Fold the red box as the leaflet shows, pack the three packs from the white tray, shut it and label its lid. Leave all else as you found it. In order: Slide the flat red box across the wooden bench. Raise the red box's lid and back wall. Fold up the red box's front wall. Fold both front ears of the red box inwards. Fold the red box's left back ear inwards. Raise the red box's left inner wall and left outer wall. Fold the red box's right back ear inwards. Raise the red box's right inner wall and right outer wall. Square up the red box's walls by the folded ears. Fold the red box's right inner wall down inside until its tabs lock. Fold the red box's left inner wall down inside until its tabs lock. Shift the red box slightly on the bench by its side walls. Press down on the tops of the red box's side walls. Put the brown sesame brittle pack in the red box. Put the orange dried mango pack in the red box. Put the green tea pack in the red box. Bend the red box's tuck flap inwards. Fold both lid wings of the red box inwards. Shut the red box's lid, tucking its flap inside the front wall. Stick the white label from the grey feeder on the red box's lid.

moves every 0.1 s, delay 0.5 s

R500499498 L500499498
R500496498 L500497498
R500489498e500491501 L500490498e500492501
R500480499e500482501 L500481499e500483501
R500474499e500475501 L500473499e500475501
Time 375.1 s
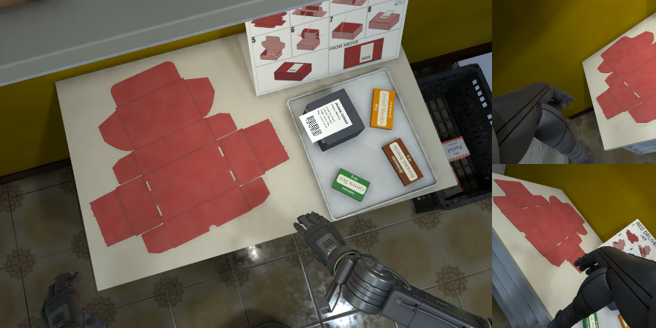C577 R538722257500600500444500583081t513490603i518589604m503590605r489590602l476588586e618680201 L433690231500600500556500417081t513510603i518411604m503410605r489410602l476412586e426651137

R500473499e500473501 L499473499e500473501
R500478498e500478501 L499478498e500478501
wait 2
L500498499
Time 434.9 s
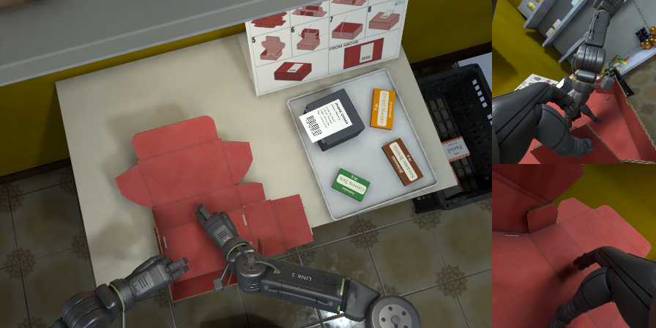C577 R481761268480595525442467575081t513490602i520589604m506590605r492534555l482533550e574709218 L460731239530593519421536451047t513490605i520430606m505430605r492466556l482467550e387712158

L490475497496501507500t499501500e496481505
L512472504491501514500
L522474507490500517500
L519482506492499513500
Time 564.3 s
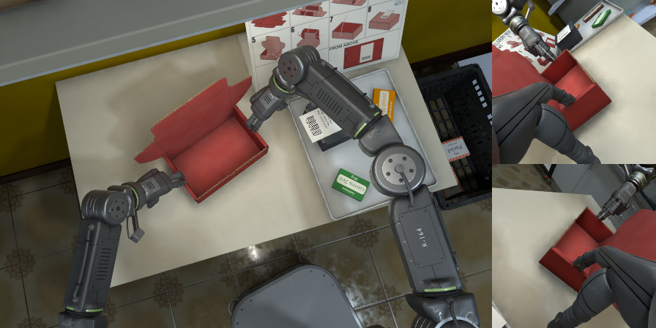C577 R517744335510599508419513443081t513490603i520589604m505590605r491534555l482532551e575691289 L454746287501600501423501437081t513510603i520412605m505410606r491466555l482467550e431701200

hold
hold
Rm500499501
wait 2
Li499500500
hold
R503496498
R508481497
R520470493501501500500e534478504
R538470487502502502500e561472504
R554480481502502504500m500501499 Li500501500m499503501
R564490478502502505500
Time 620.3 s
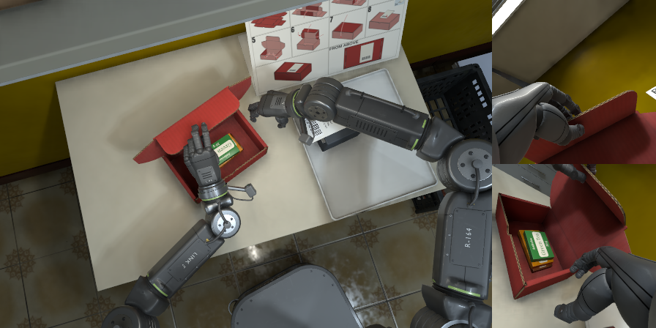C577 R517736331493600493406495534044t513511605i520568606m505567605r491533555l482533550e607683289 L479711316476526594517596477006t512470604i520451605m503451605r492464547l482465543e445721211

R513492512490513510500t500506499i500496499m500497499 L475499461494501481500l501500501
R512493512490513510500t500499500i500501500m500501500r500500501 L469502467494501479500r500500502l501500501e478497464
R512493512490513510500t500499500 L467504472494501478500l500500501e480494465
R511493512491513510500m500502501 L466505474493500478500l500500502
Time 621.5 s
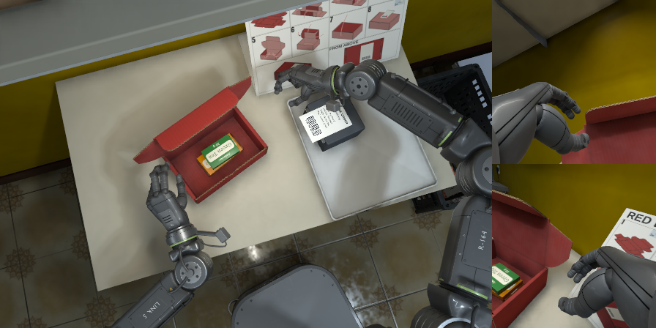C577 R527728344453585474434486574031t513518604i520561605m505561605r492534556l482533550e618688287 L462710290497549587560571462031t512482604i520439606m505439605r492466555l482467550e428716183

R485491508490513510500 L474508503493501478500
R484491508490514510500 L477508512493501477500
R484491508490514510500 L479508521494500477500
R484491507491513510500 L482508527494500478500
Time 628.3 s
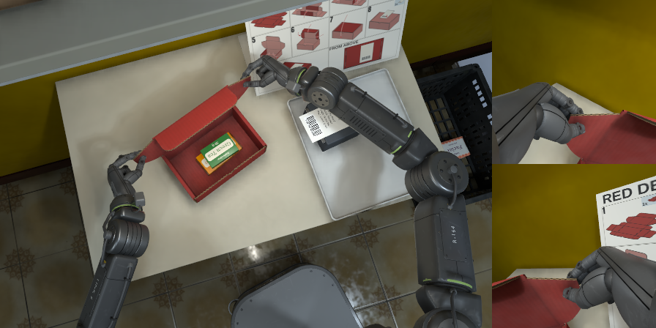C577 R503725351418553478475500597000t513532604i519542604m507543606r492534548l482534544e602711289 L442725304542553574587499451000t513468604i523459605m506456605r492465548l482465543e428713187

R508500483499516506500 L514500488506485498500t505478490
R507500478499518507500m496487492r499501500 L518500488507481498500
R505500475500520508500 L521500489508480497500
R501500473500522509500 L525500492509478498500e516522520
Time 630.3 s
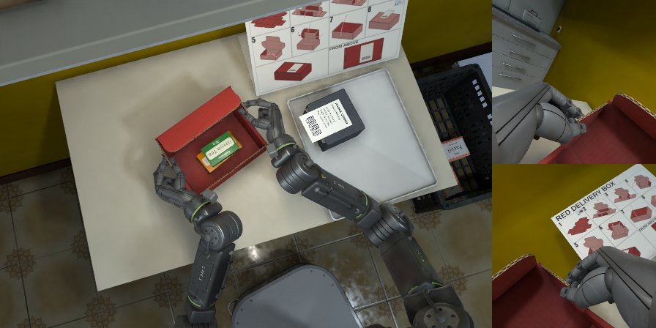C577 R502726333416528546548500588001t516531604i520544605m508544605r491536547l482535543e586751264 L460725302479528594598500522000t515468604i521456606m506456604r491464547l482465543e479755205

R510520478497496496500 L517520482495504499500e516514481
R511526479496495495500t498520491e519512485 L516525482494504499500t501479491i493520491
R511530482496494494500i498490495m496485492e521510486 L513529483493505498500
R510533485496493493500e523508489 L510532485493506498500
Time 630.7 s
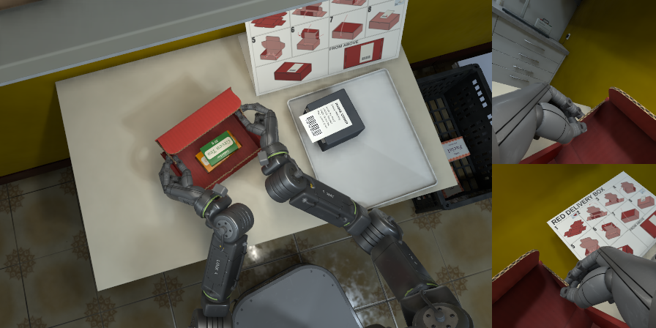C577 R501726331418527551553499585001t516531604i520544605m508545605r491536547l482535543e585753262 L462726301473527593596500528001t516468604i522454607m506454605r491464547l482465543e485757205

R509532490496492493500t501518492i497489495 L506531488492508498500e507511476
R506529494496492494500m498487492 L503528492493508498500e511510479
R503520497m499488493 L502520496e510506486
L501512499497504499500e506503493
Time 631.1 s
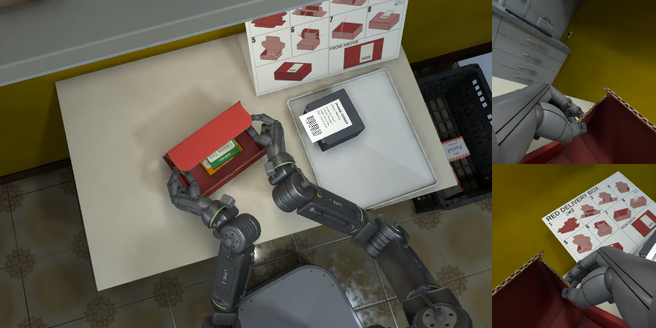C577 R506732325419531549551500586001t513532604i520546605m508546606r491536547l482535543e591756257 L467732295475531592596500526001t515467604i522453607m506455605r491464547l482465543e489761198

R498504498498497498500m496485491
hold
Lt501479491i493520491m499506497
Rt502518493m498486493 L502502502t501480491i493519491
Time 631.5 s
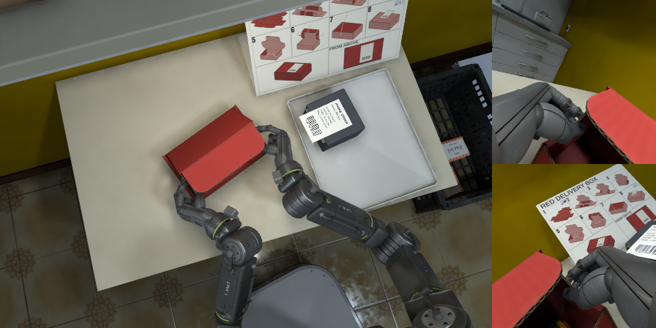C577 R510742322418537543546499589001t513532604i520545605m507545606r491536547l482535543e598758255 L468741290481537591598500521000t515468604i522454607m506456605r491464547l482465543e492765191

Rt501515495i499492497m498489495 Lt501490497i497509497m500503499
Rt501512496i499493498m499491496 Lt501500500i501500500m501500500
Rt501511497i499494498m501494497 Lt500501500i500499500m500499500
Rt500510497i499495498m502495498 Lt500501500i500498500m500498500
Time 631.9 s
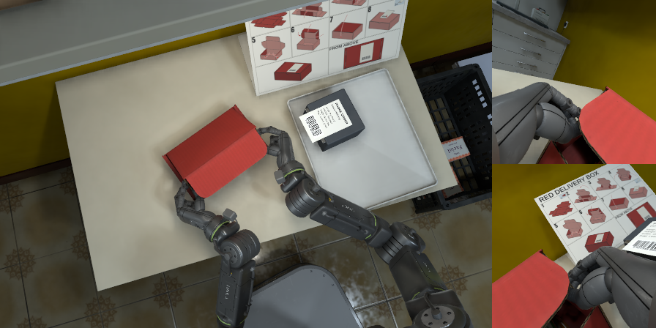C577 R510743322418539542545500589001t513532604i519545605m506545606r491536547l482535543e599757255 L468743290482538591598500519000t515468604i522455606m506456605r491464547l482465543e492765190

Rt499509497 Lt499502500i500497500m500497500
R497501498500498500500t499508497m500494497 L501500500499501500500t500503500i499497500m500496500
Ri498494498 Lt499509500i499491498m500491500r500502502l500501501
Rt499507498m500495497 Lt499514500i498485497m499486500r500502505l500502505
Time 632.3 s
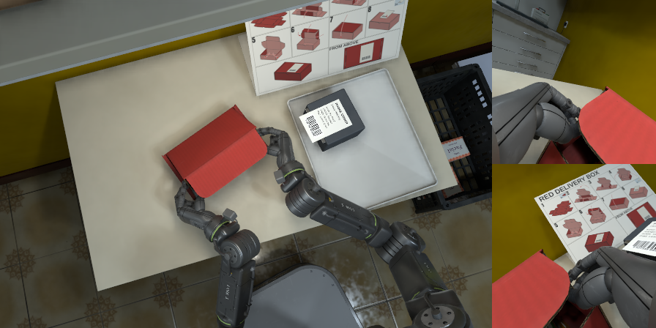C577 R510743322418539541545500589001t513531604i520545605m503544606r491536547l482535543e599757255 L468743290483539591598500519003t515469605i523453607m506455605r491464547l482465543e492765190

L500500499t498517500i498481496m499483500r500501504l500501504
Rt498507498i499495498 Lt499519500i497480498m499482500r500500503
Lt499512500i499490501r500500502l501501502
Lt500506500m500493500l501501503
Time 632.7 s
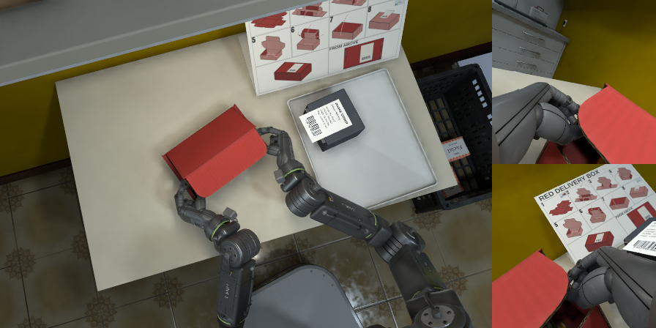C577 R510743322418539541544500590001t514531604i521546605m505544606r491536547l482535543e599757255 L469744291484540590598500518009t515472605i522449607m506452605r491464547l482465543e492765190

R499500498 Li501502501r500500502
hold
Li500501500r500500502
hold
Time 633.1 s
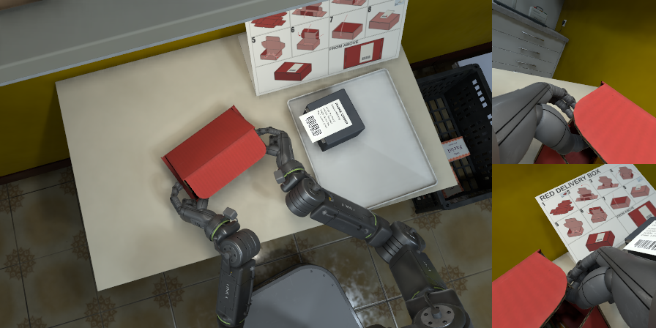C577 R510744322417539541544500590001t514530604i520545605m505544606r491536547l482535543e599757255 L469744291484540590598500518043t513488605i520430604m505434605r491466551l481466547e492765190

hold
Lr500500501
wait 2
L505498488500501501500
L513496472499502502500e509508478
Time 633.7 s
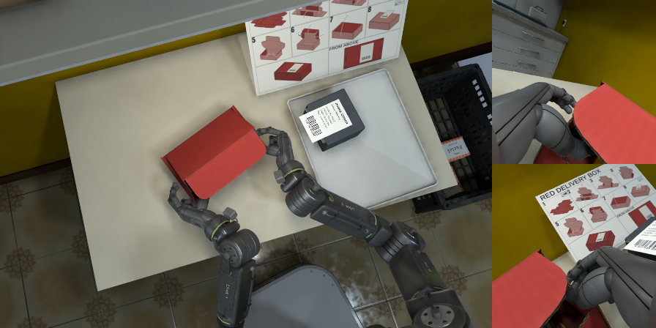C577 R510744322417540540544500590001t514530604i520545605m506544606r491536547l482535543e599757256 L469744291484540590598500518054t513494605i520427605m505428605r491466555l482468550e492765190

Rm499496499 L511491460497505505500e509510467
L500485456495509509500e496509463
L488480460493513513500
L480478465492515515500
L481476473492515516500
L486474483492515516500
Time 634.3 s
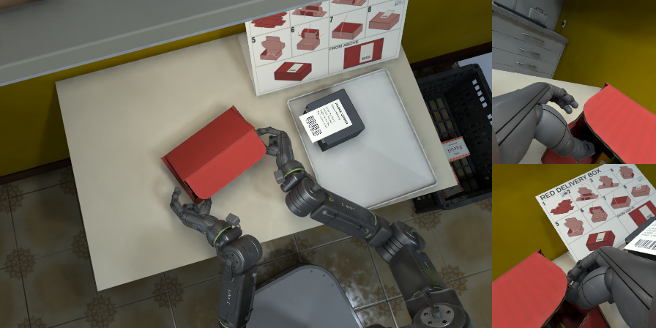C577 R510744322417540540544500590001t514530604i520545605m505544606r491536547l482535543e599757256 L472743284485541590599502516054t513494605i520427605m505428605r491466555l482468550e494767185

Rt498507498 L494472494492515516500e472493502
L501472505492515516500e478492514
L508471513492516516500e486492525
L512470518492516516500e485489532
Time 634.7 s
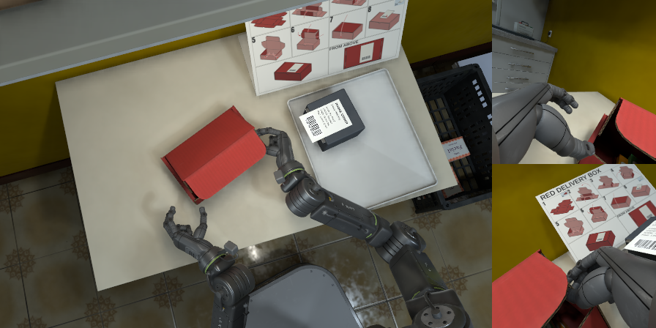C577 R509744322417540540543500590001t514530604i520545605m505544606r491536547l482535543e599757256 L467736272492547588598517500054t513494605i520427605m505428605r491466555l482468550e485768175

L515470521492516516500e482485537
L517471523492515516500e485483539
L522474527492515515500e497485541
L529478531492515515500e511487543
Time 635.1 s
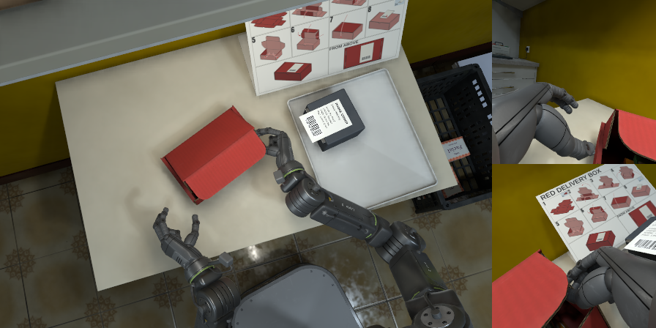C577 R509744322417540540544500590001t513530604i520545605m505544606r491536547l482535543e599757256 L467728272498554584592534481054t513494605i520427605m505428605r491466555l482468550e477765177

L538485535493515514500e517487541
L545492539493514513500
L550498541494513512500
L551501542494512512500
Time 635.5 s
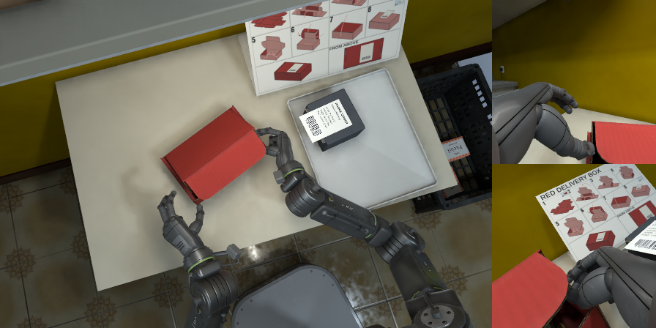C577 R509744322417540540544500590001t513530604i520545605m505544606r491536547l482535543e599757256 L472719280501562579580546462054t513494605i520427605m505428605r491466555l482468550e473761190

L550505541495511511500e513483531
L545510539495510510500e503480528
L534517532495508507500e496484519
L519523523e494492508
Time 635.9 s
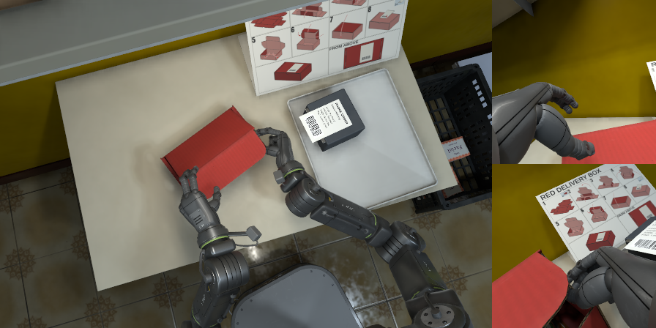C577 R509744322417540540544500590001t513530604i520545605m505544606r491536547l482535543e599757255 L485716292503569572565553446054t513494605i520427605m505428605r491466555l482468550e478756203

L508522513498503501500
hold
hold
hold
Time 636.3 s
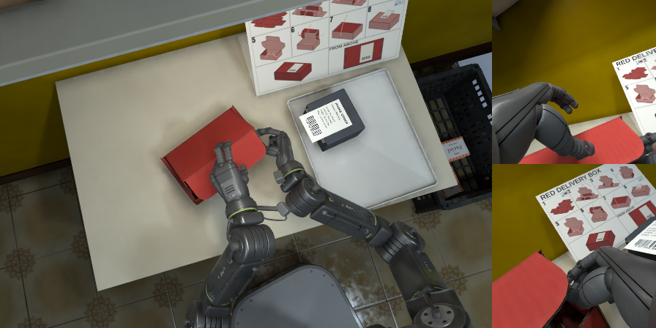C577 R509744322417540540544500590001t513530604i520545605m505544606r491536547l482535543e599757255 L500719305503574567552557436054t513494605i520427605m505428605r491466555l482468550e480750212

Lt499500499
Ri498494498m501497499
hold
hold
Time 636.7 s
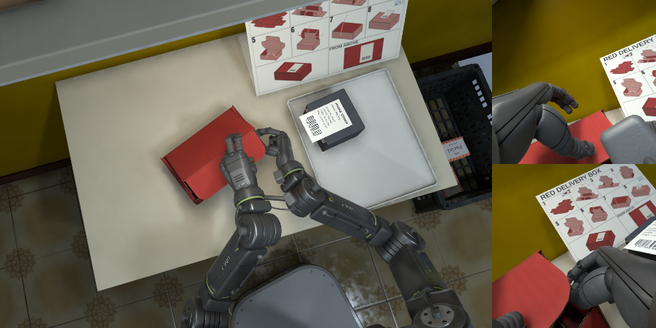C577 R509744322417540540544500590002t513530604i520545605m505544606r491536547l482535543e599757256 L502724309503575566550556434054t513494605i520427605m505428605r491466555l482468550e480750213

L499500499
L499499499
hold
L499499499t499500501
hold
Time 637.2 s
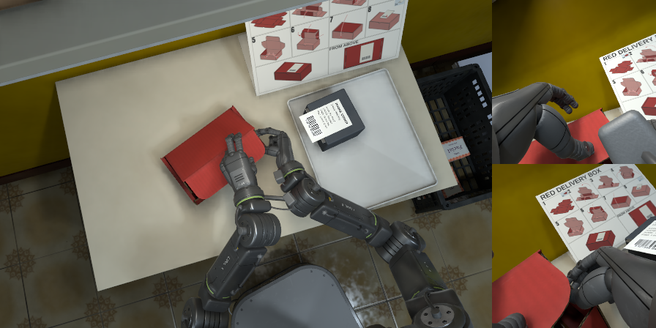C577 R509744322417540540544500590002t513530605i519545605m506544606r491536547l482535543e599757256 L502724309504575566550556434054t513494604i520427605m505428605r491466555l482468550e480750212

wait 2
Rt499505498i499496498m499498498
Rt500502500i500499500m500499500
Rt500499500i500501500m500501500
Rt500499500i500501500m500502500
Rt500498500i500502500m500503500 Lt500501499
Rt500497500i500503500m500503500
Rt500494500i500507500m500508500r500500501l500500501
Rt500489500i500512500m500514499l501498502
Rt500485500i500516500m500517499r500498505l501498505
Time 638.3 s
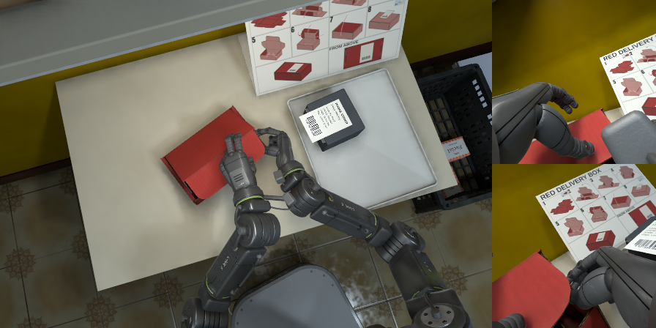C577 R509744322417540540543500590005t513528605i520546605m506545606r491536547l482535543e599757255 L502724309504575566550556434054t513494605i520427605m505428605r491466555l482468550e479750212

Rt500483500i500518500m500518499r500499503l500499503 Lt499500500
Rt500482500i500518500m500518500r501498504l500500502
Rt500481500i500518500m499518500r500499503l500500501
Rt500482498i500518500m499518500r500499503
Ri500513499m500514500l500500501
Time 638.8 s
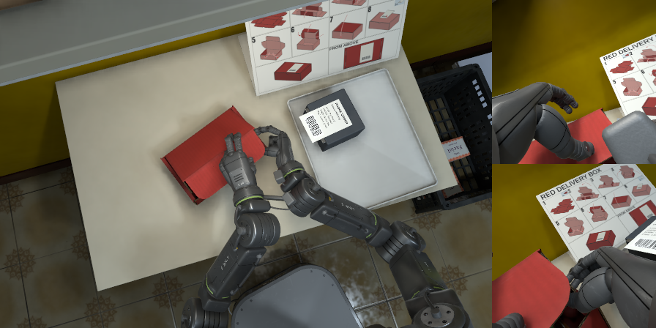C577 R509744322417540540543500590017t513523605i520553605m506553606r491536548l482535544e599757256 L501724309504575566550556434054t513494604i520427605m505428605r491466555l482468550e479750212

Ri500508498r500500502l500500501
Rl500500501 Lt499500501
Rl500500501
Rl501500501
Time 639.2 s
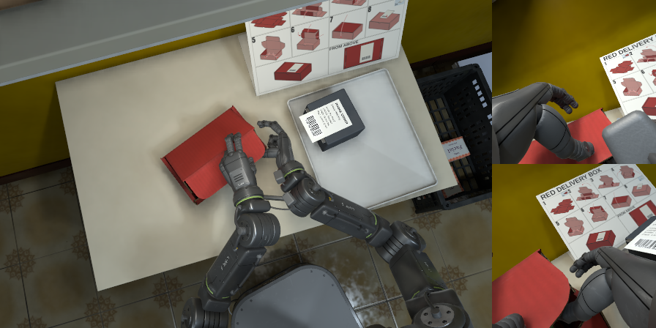C577 R509744322417540540543500590067t513498605i520578606m505578606r492533553l482533547e599757256 L502724309504575566550556434054t513494604i520427605m505428605r491466555l482468550e479750212

hold
hold
Rl500500501
hold
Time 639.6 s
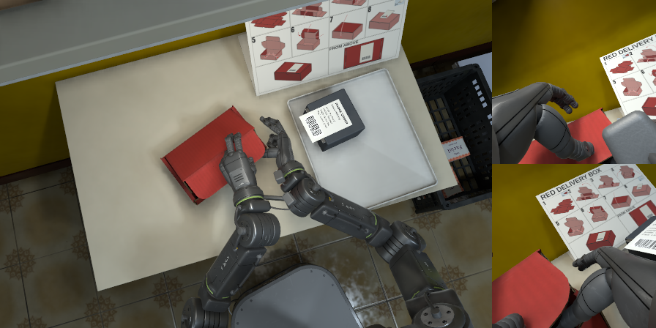C577 R509744322417540540543500590081t513490603i520586605m506589606r492533555l482533549e599757256 L502724309504575566550556434054t513494605i520427605m505428605r491466555l482468550e479750212

Lt499501499
hold
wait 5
Lt501500500
hold
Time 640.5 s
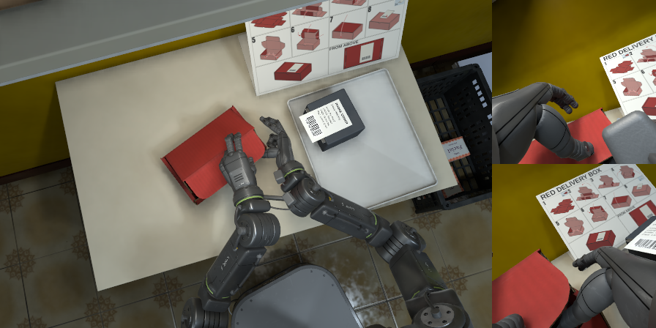C577 R509744322417540540543500590081t513490603i520586605m506589606r492533556l482533550e599757256 L501724309504575566550556434054t513494604i520427605m505428605r491466555l482468550e479750212

hold
R503499496
R514498486502497498500
R526496479503494496500
R531493485506490493500 Lt499500501
R529489497508486491500
R524487508510483489500e549468520
R521487514510481489500
R520486517510481489500
R520486518510481489500 Lt499500499
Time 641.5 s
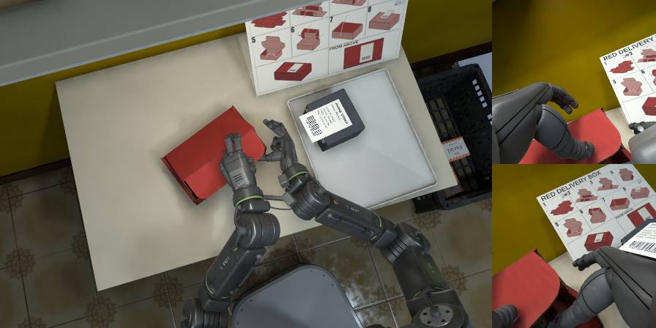C577 R514743318417541538540497592081t513490603i520587605m506589606r492533556l482533550e608757254 L501724309504575566550556434054t513494604i520427605m505428605r491466555l482468550e479750212

R519486518511481488500
R516487518511481488500 Lt500500499
R512489518511481489500
R508492518510482489500
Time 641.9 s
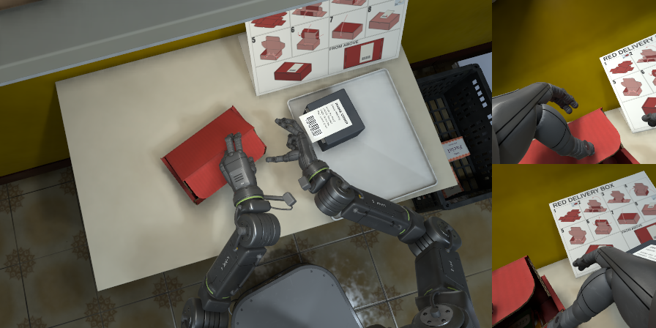C577 R522740320416547527521483596081t513490603i520587605m506589606r492533556l482533550e623746261 L502724309504575566550556434054t513494605i520427605m505428605r491466555l482468550e479750212

R503494517510482489500
R499497517510482488500
R494499517511482488500
R490501517511481488500
